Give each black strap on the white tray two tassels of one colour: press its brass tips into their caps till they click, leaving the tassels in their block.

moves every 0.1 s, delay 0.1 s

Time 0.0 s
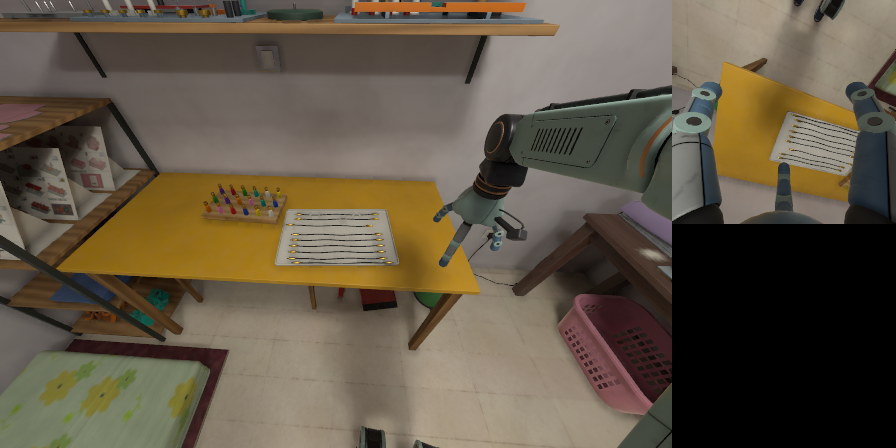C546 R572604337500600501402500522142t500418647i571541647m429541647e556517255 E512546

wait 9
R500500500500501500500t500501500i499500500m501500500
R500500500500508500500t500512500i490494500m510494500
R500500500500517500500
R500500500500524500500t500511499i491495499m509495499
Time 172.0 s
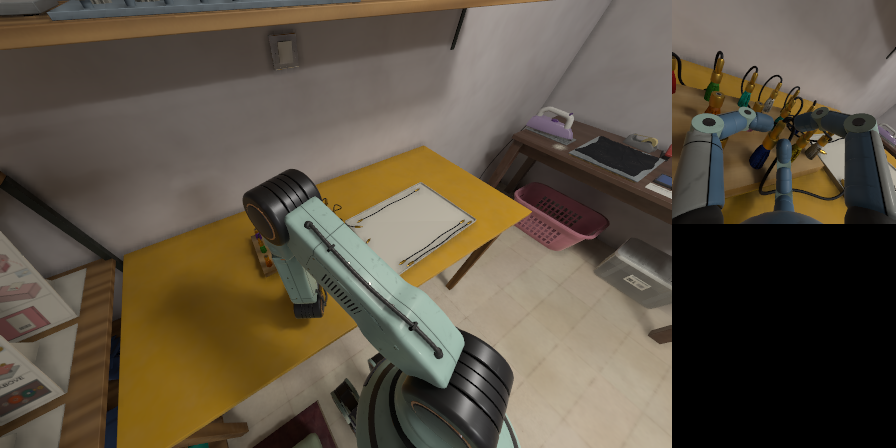C549 R479654373500500600600500500027t500479633i518510633m482511633e476567318 E466549

hold
hold
hold
hold
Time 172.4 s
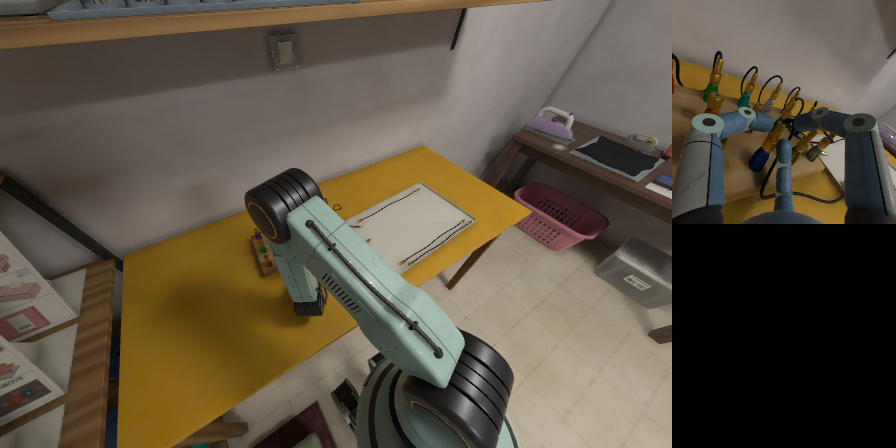C549 R479654374500500600600500500027t500479633i518510633m481511633e476567318 E466549

hold
Rt500506500i495498500m504498500
hold
Ri495497500m504498500
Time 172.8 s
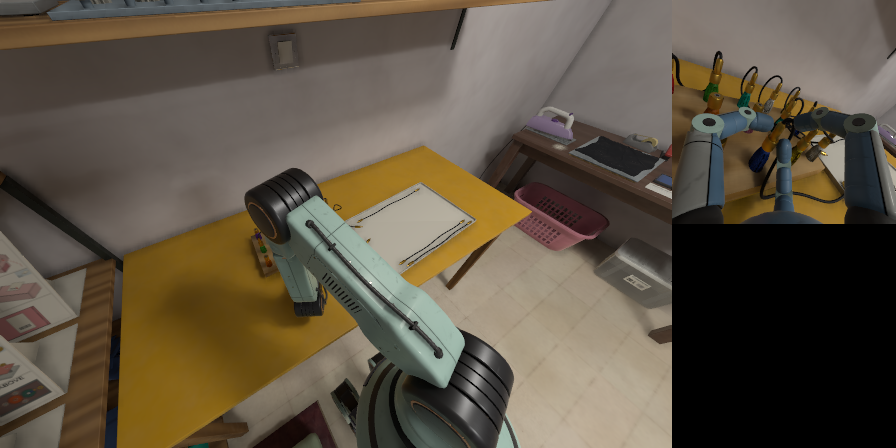C549 R479654374500500600600500500022t500481633i517509633m483510633e476567318 E466549

Rt500504500i495497500m504497500
Rt500499500i495497500m504497500
Ri495497500m505497500
Ri495497499m505497499
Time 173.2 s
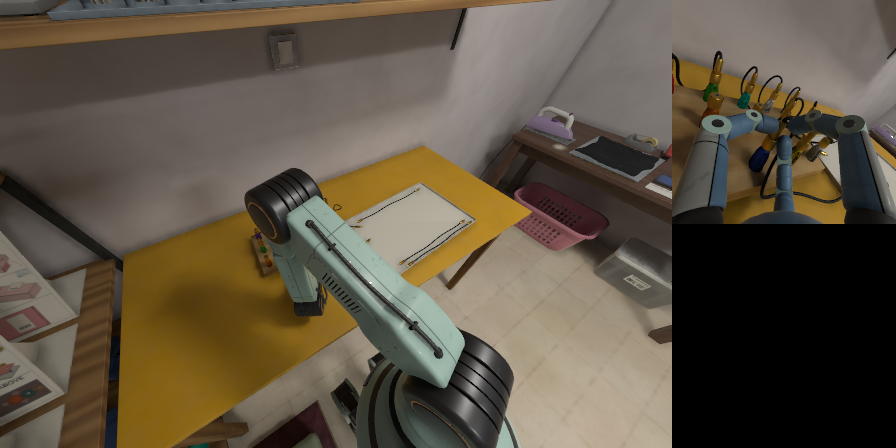C549 R479654374500500600600500500013t500484633i511506633m487507633e476567318 E466549

Ri495497500m505497500
Ri495497500m505497500
Ri500500499m504497500
Rm505497500
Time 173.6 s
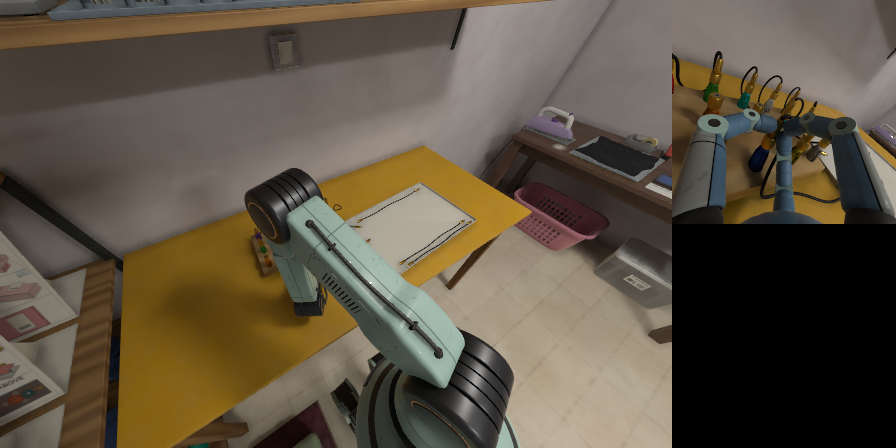C549 R479654374500500600600500500007t500483633i507504634m492505633e476567318 E466549

Rm506497499
Rm506497499
Rt500505498i495497497m506496495
Rt500512493i486493489m513492487
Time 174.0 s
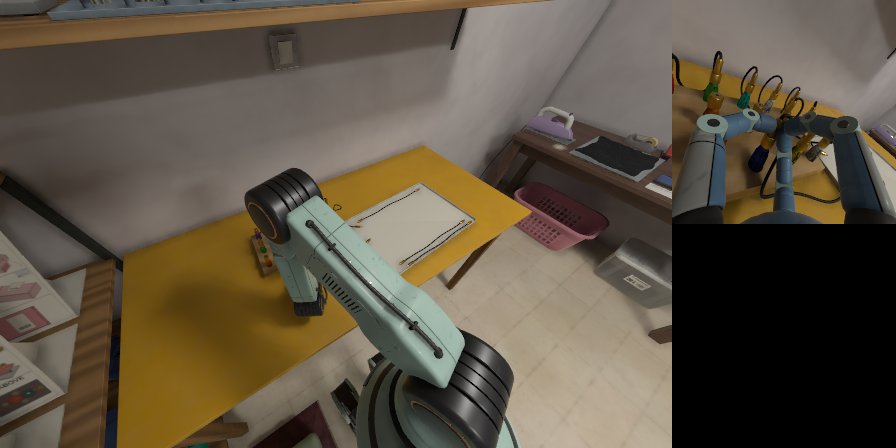C549 R479654374500500600600500500006t500482633i509504633m496503635e476567318 E466549

Rt500518488i479489481m520488478
Rt500519486i477488478m521486475
hold
Rt500517488i479489481m519487479
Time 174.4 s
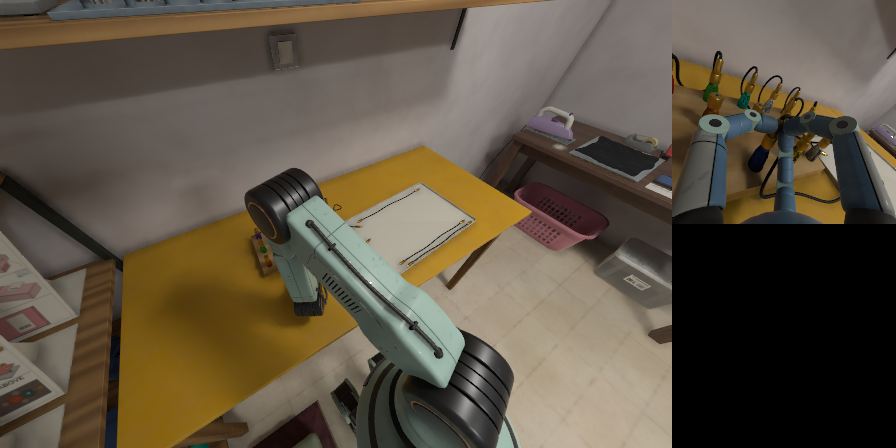C549 R479654374500500600600500500004t500484633i508504633m497504633e476567318 E466549

Rt500518487i478488480m520486478
Rt500519486i477488478m521485476
Rt500517488i479489482m519487480
Rt500515490i482490485m516488484
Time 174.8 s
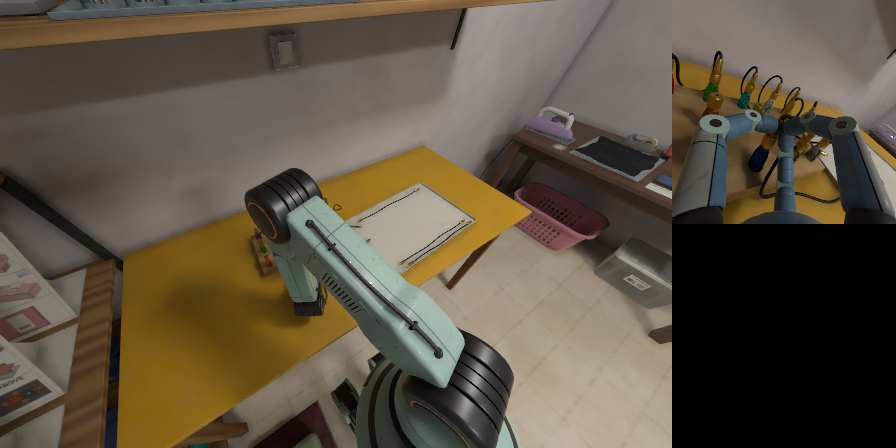C549 R479654374500500600600500500004t500484634i508504633m497504633e476567318 E466549

R499501500500500499500
R498501500500500498500
R500500500500500500500t500516489i481490484m517488483
R501500500500500500500t500517487i479489481m519487480
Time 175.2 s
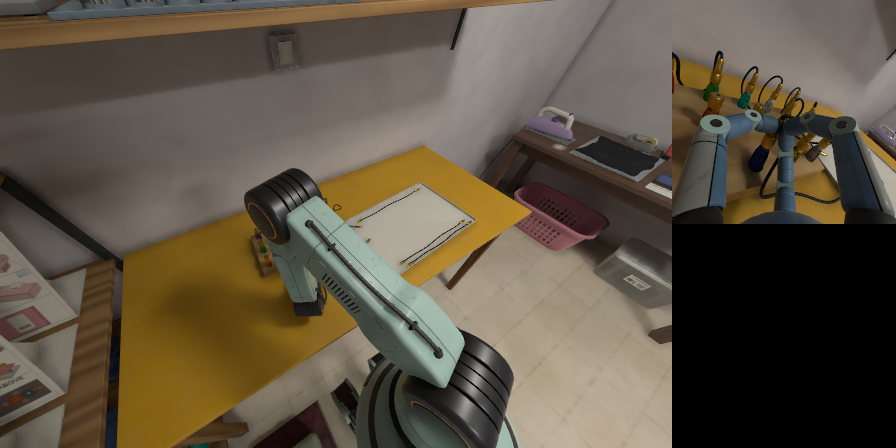C549 R479654374500500600600499500004t500484634i508504633m498504634e476567318 E466549

hold
hold
hold
hold
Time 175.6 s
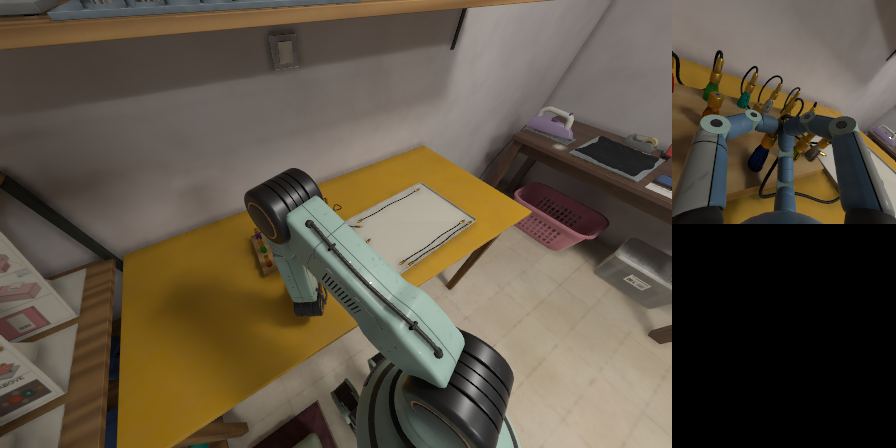C549 R479654374500500600600499500004t500484634i508504633m498504634e476567318 E466549

Rm518487480
Rt500515489i481490485m516488483
hold
hold
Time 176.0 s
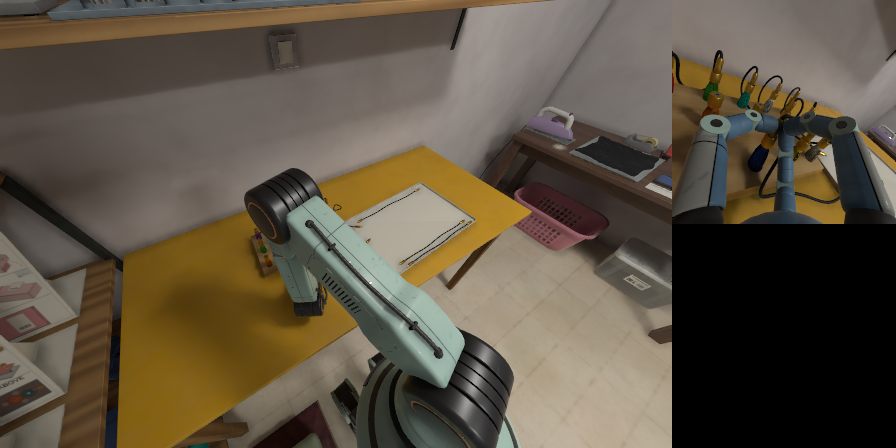C549 R479654374500500600600499500004t500484634i508504633m498504634e476567318 E466549

hold
hold
hold
hold
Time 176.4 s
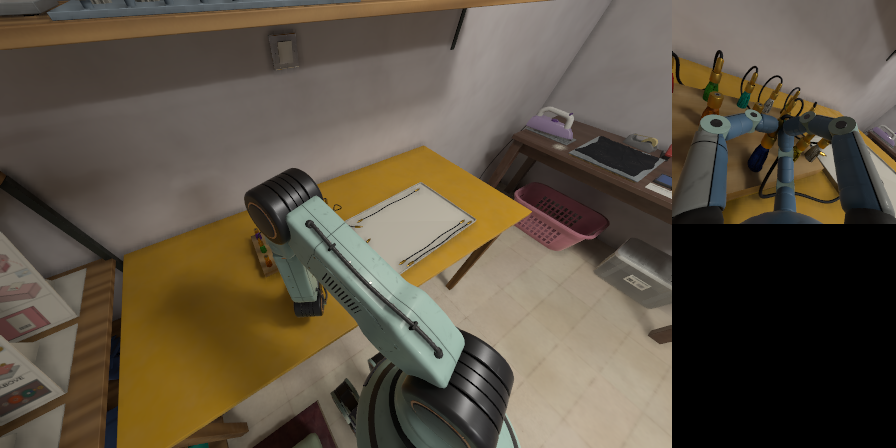C549 R479654374500500600600499500004t500484634i508504633m498504634e476567318 E466549

hold
hold
hold
hold
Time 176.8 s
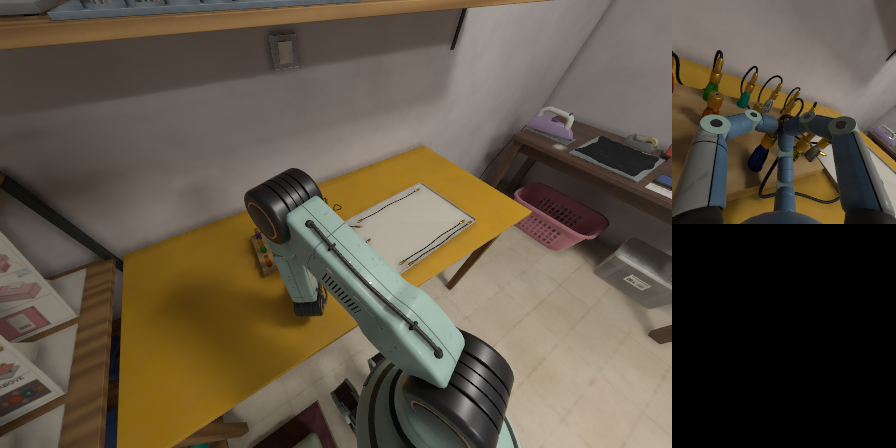C549 R479654374500500600600499500004t500484634i508504633m498504634e476567318 E466549

hold
hold
hold
hold
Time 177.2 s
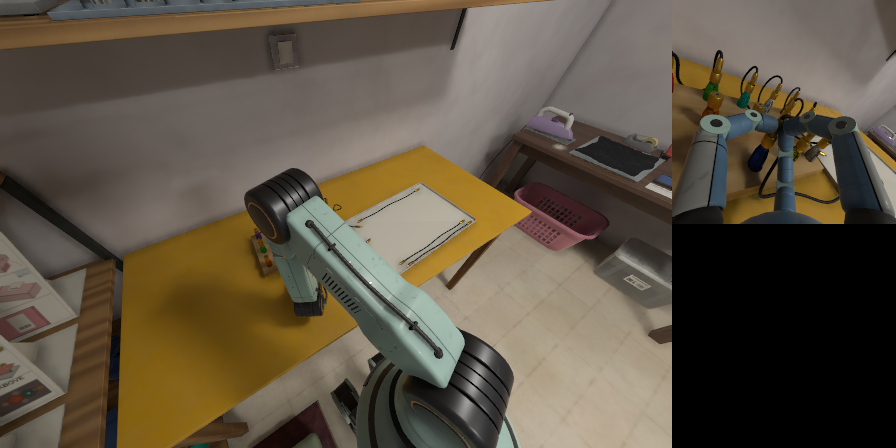C549 R479654374500500600600499500004t500484634i508504633m498504634e476567318 E466549

hold
hold
hold
hold
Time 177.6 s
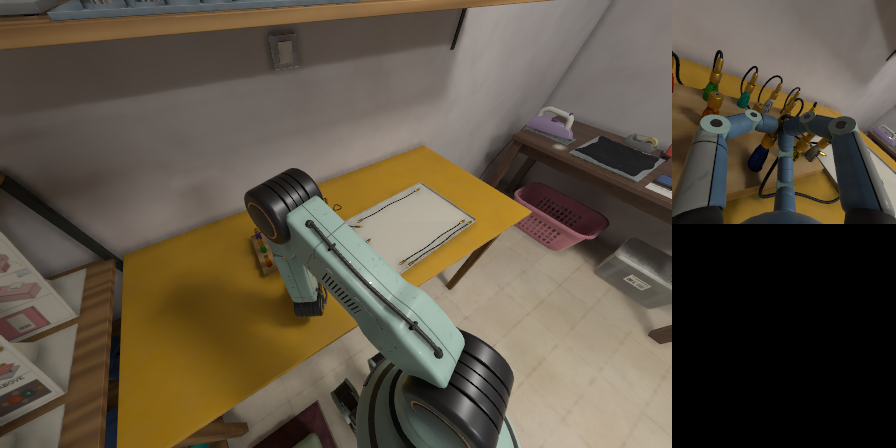C549 R479654374500500600600499500004t500484634i508504633m498504634e476567318 E466549

hold
hold
hold
R499501500500500499500
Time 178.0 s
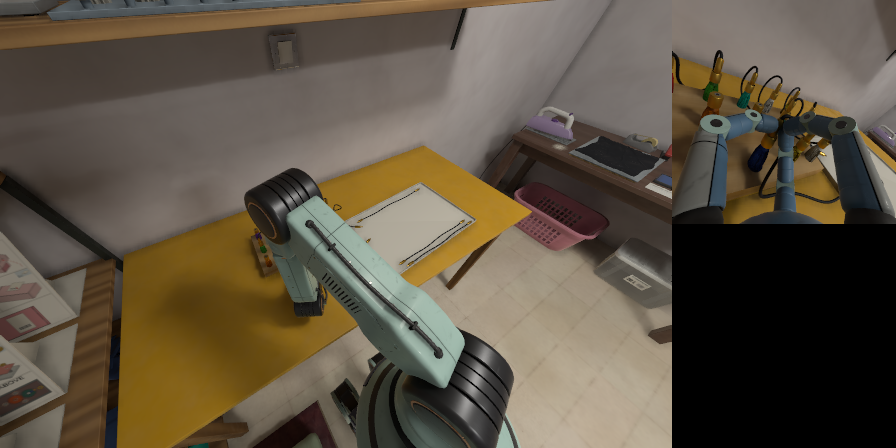C549 R479654374500500600600499500004t500484634i508504633m498504634e476567318 E466549

R498501500500500498500
R497501500499500497500t500516488i481490483m517488482
R497501500t500518487i479489481m519487480
R498501500500500499500t500519486i477488479m520486477
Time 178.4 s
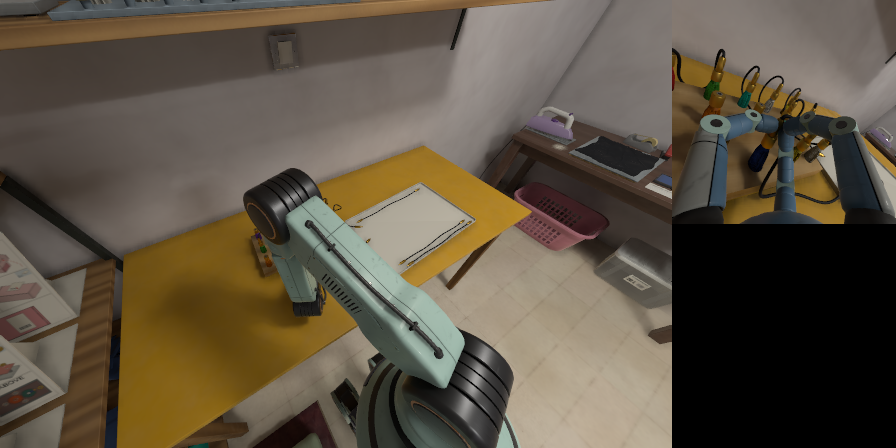C549 R478654374500500600600496500004t500484634i508504633m498504634e476567318 E466549

Rt500520484i476487477m521485475
hold
hold
hold
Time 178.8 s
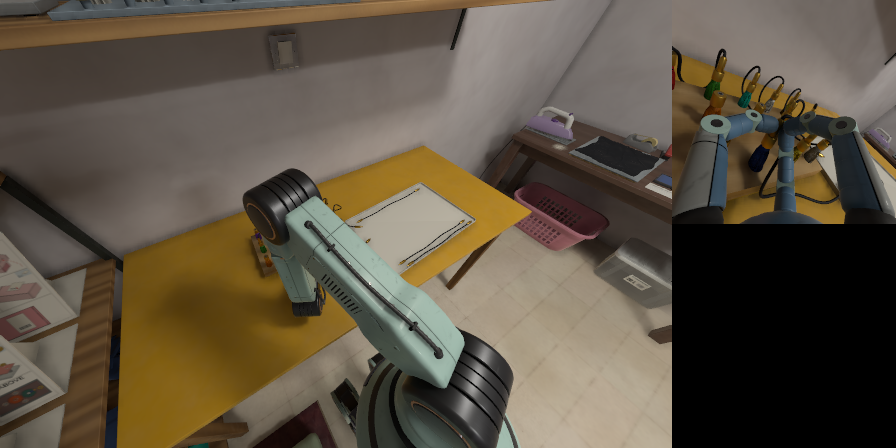C549 R478654374500500600600495500004t500484634i508504633m498504634e476567318 E466549

R498501500500500499500
R497501500500500498500
hold
hold
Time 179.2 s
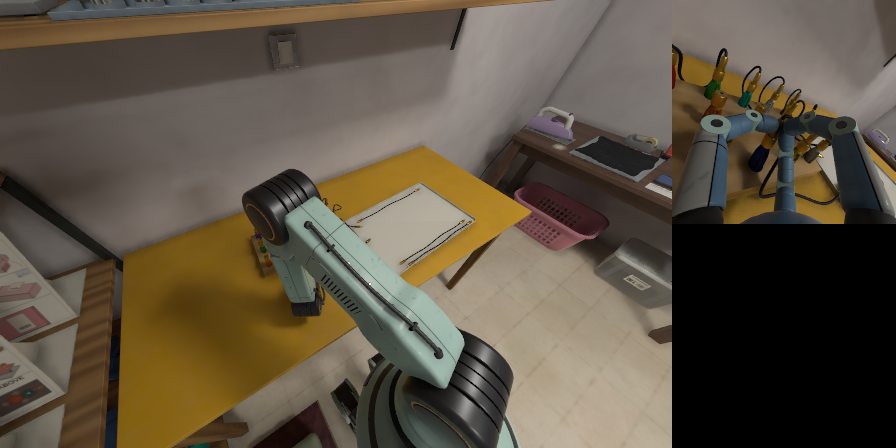C549 R477654374500500600600493500004t500484634i508504633m498504634e475567317 E466549

hold
hold
R498501501500499499500t500521483i475486475m522484473
R498501501500499497500i474486474m523484472
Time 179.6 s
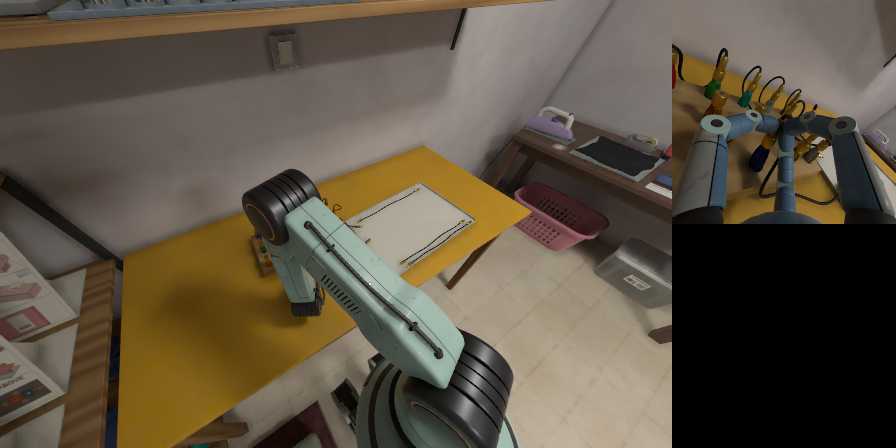C549 R477654374500500600600493500004t500484634i508504633m498504634e475567317 E466549

R498501500500500497500t500522482
R498500500500500498500
hold
hold
